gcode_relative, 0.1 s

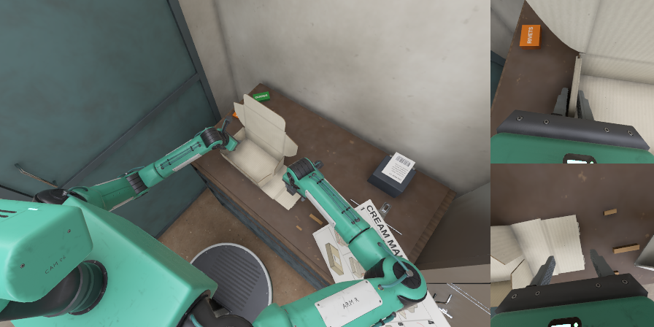R 545 -174 80, 1 4 -100, -25 -97 -4, 70. L 660 186 50, 56 -7 -83, -24 -97 -8, 19. Base. Camera 223 -277 1004, 32 34 -88, 51 -85 -14

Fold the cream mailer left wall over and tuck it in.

T1 G91 G1 X-0.1 Y0.4 Z0.1
T2 G91 G1 X-0.2 Y-0.4 Z0.6 A0.0 B0.0 C0.0 S15.3
